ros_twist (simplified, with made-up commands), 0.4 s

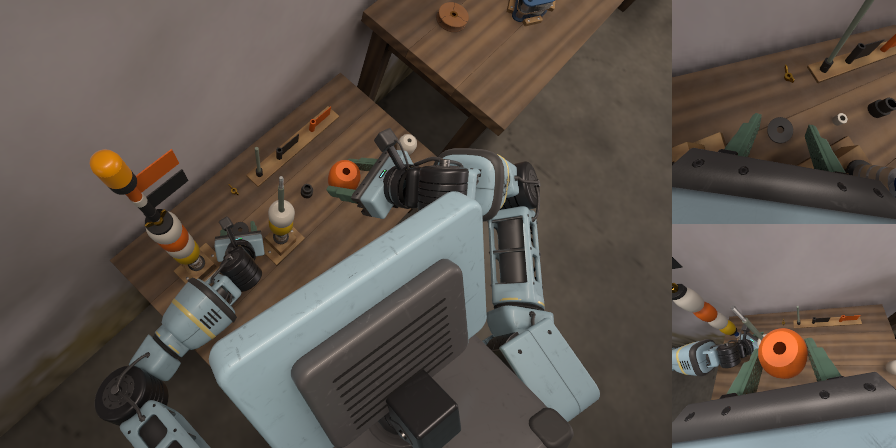R 520 -122 1034, 62 33 -71, 48 -88 1, 57. L 636 72 664, 67 -20 -72, -30 -96 -1, 62. Base. Camera 297 114 1698, 22 -26 -94, -47 -87 13

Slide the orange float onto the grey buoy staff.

right_twist: {linear: {x: -0.039, y: 0.135, z: 0.101}, angular: {x: 0.00, y: 0.00, z: 0.00}}
right_gripper: {position: 0.054}
left_twist: {linear: {x: 0.000, y: 0.000, z: 0.000}, angular: {x: 0.00, y: 0.00, z: 0.00}}
left_gripper: {position: 0.062}
cmd_vel: {linear: {x: 0.000, y: 0.000}, angular: {z: 0.000}}
